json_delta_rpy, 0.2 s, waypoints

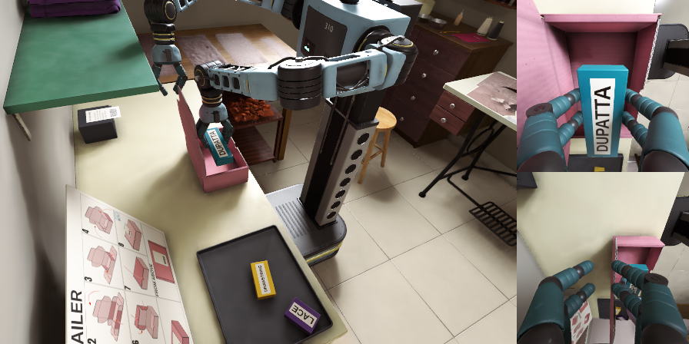R 559 -142 1034, 7 26 -96, -100 3 -7, 23, tips 19 -20 131, 19 19 131, -19 20 131, -19 -20 131. L 463 -1 911, 0 8 -100, -100 4 1, 49, tips 19 32 131, 19 -33 131, -19 -33 131, -19 32 131. Base. Camera 690 719 1517, -35 -62 -71, -90 42 7

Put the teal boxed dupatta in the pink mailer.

{"right": {"position": {"x": -0.2, "y": -0.8, "z": -0.1}, "thumb": {"thumb_x": 0.0, "thumb_y": -0.6, "thumb_z": 0.1}, "index": {"index_x": 0.0, "index_y": 0.1, "index_z": 0.2}, "middle": {"middle_x": 0.0, "middle_y": -0.2, "middle_z": 0.2}, "ring": {"ring_x": 0.0, "ring_y": -0.4, "ring_z": 0.1}}, "left": {"position": {"x": -0.7, "y": -24.5, "z": 0.4}, "rotation": {"roll": -0.4, "pitch": -0.3, "yaw": -0.1}, "grip": 0.31, "thumb": {"thumb_x": 0.0, "thumb_y": -9.4, "thumb_z": -1.6}, "index": {"index_x": 0.0, "index_y": 15.4, "index_z": -2.9}, "middle": {"middle_x": 0.0, "middle_y": 15.4, "middle_z": -2.9}, "ring": {"ring_x": 0.0, "ring_y": -14.3, "ring_z": -2.8}}, "base": {"forward": 0.0, "left": 0.1, "turn_left": 0.0}}
